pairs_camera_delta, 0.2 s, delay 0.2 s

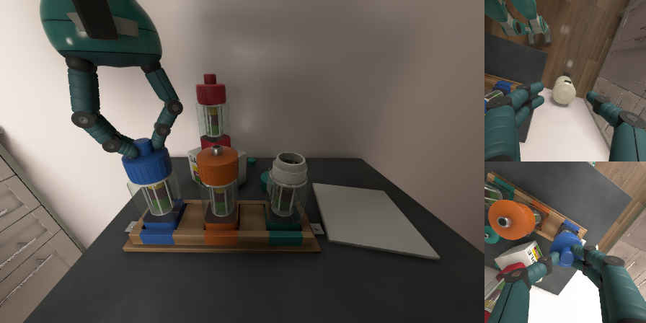R -132 -28 216, 0 87 50, -84 27 -47, 14, tips 0 -16 145, 12 16 146, -12 15 146. L -344 -4 64, -1 90 43, -97 10 -22, 65, tips 0 41 145, 12 -40 147, -12 -40 147. Base. Head -22 30. Camera 259, 0 -87 -50

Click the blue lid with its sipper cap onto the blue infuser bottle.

R: position x=+0 y=+12 z=+7 rotation rx=-0.1 ry=+0.0 rz=-0.1 grip=-14 thumb thumb_x=+0 thumb_y=+10 thumb_z=-4 index index_x=+0 index_y=-8 index_z=-3 middle middle_x=+0 middle_y=-8 middle_z=-3 | L: position x=+0 y=+0 z=+0 grip=+1 thumb thumb_x=+0 thumb_y=+1 thumb_z=+0 index index_x=+0 index_y=+0 index_z=+0 middle middle_x=+0 middle_y=+0 middle_z=+0 | base forward=+0 left=+0 turn_left=+0.0 | head pan=+0.1 tilt=+0.0
